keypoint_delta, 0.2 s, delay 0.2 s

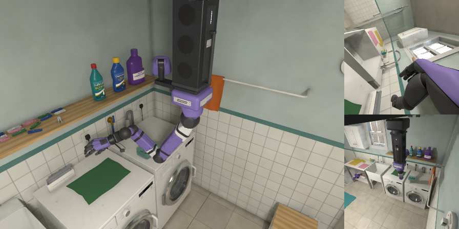R -482 854 962, -68 73 6, -59 -49 -65, 52, tips 15 14 122, 21 80 124, 3 82 124, -13 80 120, -28 81 107. Base. Camera 2027, 0 51 86, 100 0 0

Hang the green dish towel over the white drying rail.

R427584499554521527525538490t500490499i500510499m500508499r500511499l501509497 B500500500
